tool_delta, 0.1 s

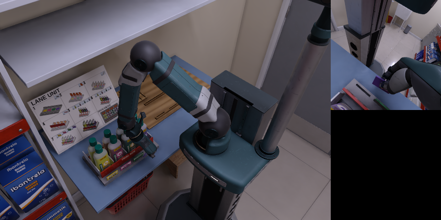R -67 1074 755, -2 94 34, 71 25 -65, 0, tips 15 41 124, 22 53 125, 4 53 125. Base. Camera 2022, 1 72 69, 100 -1 0

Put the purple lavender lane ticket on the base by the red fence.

R522489517497502509501t506540475i497474485m501483490
